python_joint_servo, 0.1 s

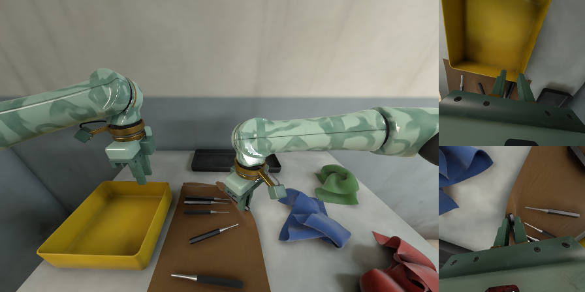R joints 123 24 -104 105 132 -94 64, 490 -69 891, 0 0 -100, -68 74 0, 12. L joints 119 43 -86 104 146 -125 16, 517 200 971, 0 0 -100, 100 0 0, 24. Torso joints 189. Base. Head 0 32. Camera 226 0 1243, 85 0 -52, 0 -100 0
right.servo_j([2.149, 0.415, -1.823, 1.837, 2.300, -1.648, 1.118])
right.gripper.move(0.012)
left.servo_j([2.071, 0.754, -1.501, 1.807, 2.546, -2.179, 0.271])
left.gripper.move(0.024)
torso.move(0.189)
base.move(0.000, 0.000, 0.000)
head.move(0.000, 0.551)

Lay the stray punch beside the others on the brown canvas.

right.servo_j([2.129, 0.409, -1.803, 1.814, 2.296, -1.676, 1.018])
right.gripper.move(0.009)
head.move(-0.002, 0.551)
